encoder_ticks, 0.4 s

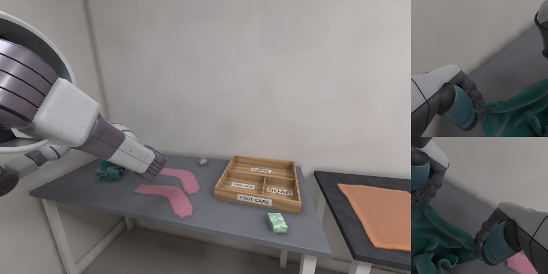R joints 60 2 -66 86 8 -92 70, 692 206 115, 3 -1 -100, 99 -11 3, 0, tips 22 46 154, 30 66 156, 6 61 155. L joints 33 30 -5 93 31 -73 1, 748 383 103, 3 0 -100, -99 10 -3, 2, tips 22 -49 152, 29 -71 154, 6 -71 153. Torso joints 547. Base. Camera -190 -632 558, 91 30 -29, 30 -95 -4
2730,2075,1300,3032,2140,1001,2843,0,22,46,154,30,66,156,6,61,155,2428,2386,1988,3111,2401,1212,2060,2,22,-49,152,29,-71,154,6,-71,153,547,0,0,2048

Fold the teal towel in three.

2769,2109,1324,3136,2182,951,2789,0,24,68,146,29,50,149,7,54,151,2400,2420,2038,3249,2399,1106,2142,0,23,-62,147,30,-60,150,6,-66,152,548,0,0,2048
